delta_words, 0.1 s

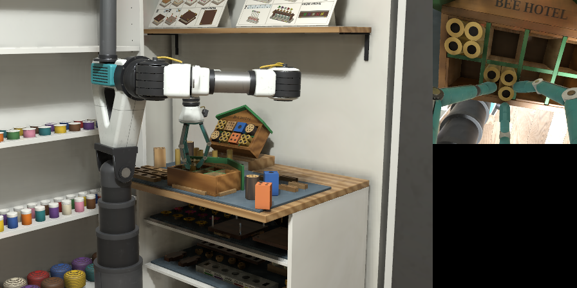R -84 435 2040, 0 100 -1, 45 -1 -89, 27, tips 0 -20 200, 17 10 200, -17 10 200. Base. Camera 1370, 0 18 98, 100 0 0

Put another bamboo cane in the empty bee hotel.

R right 2 up 17 away 3 open 1t500500500i500499500m500500500 B500500500
